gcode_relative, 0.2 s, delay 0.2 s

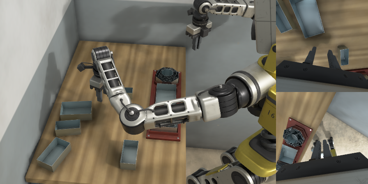R 448 -50 153, 0 0 -100, 0 -100 0, 9. L 474 436 93, 4 1 -100, 48 -88 1, 38. Base. Camera -443 925 1065, 59 -43 -68, -58 -81 1

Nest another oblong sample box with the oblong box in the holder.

T1 G91 G1 X0.0 Y0.0 Z0.0 A0.0 B0.0 C0.0 S9.3
T2 G91 G1 X15.8 Y33.2 Z-6.2 A-0.5 B0.9 C9.3 S38.4
